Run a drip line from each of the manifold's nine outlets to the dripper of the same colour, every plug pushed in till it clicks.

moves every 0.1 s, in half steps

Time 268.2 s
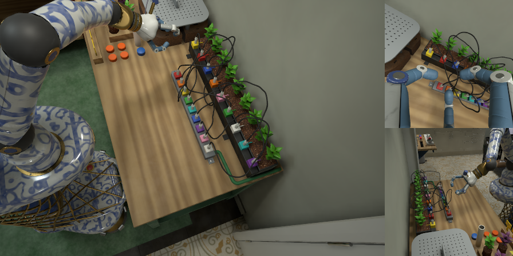C565 R494668423573562529533504406045t500469632i526515633m473515633e431593335

R423456463491500526500
R427458464491500526500
R434462468491500523500
R446470475492500521500
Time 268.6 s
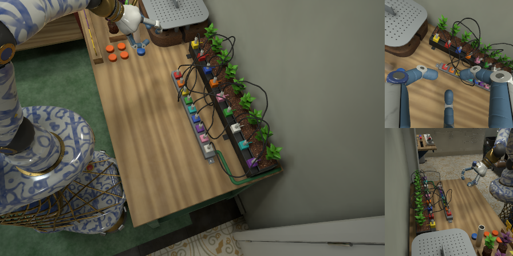C565 R478659414562575524533503406045t500469632i526515633m473515633e417585326

R460480483493500520500
R477488491495500514500
hold
hold
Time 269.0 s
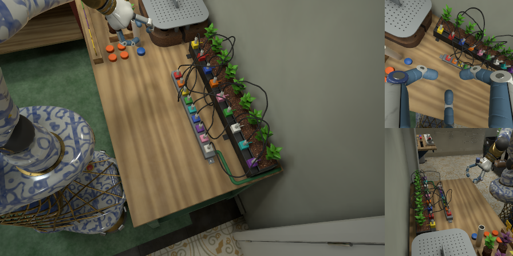C565 R472656412555581522533503406045t500469632i526515633m473515633e413583324

hold
hold
hold
hold
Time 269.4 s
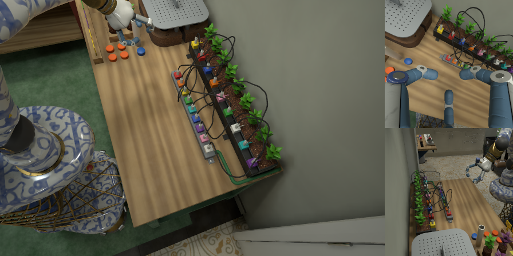C565 R472656412555581522533503406045t500469632i526515633m473515633e413583324

hold
hold
hold
hold
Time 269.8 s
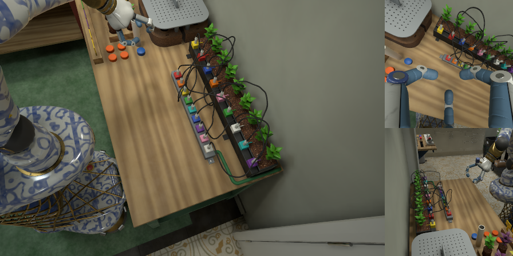C565 R472656412555581522533503406045t500469632i526515633m473515633e413583324

done
